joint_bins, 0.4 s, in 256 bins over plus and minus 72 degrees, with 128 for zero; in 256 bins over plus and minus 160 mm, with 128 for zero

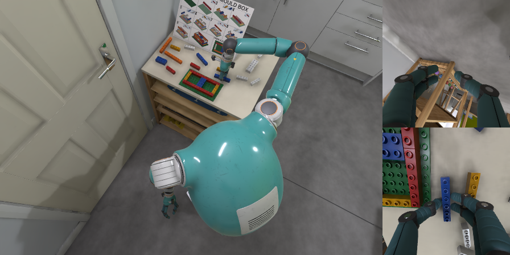R joints 111 88 -80 115 96 -80 105, 479 -287 786, 0 0 -100, 61 -79 0, 16, tips 0 -17 146, 12 17 146, -12 16 147. L joints 48 16 -123 29 -78 50 -41, 7 320 234, -68 31 -66, 1 -90 -43, 30, tips 0 24 146, 12 -23 147, -12 -23 147. Torso joints 317. Base. Camera -109 263 1828, 35 -21 -91, -48 -88 2

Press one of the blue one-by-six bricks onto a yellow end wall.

128 128 128 128 128 128 128 0 128 145 119 128 116 123 128 115 122 128 128 128 128 128 128 128 61 128 128 128 128 128 128 128 128 128 128 128 128 128
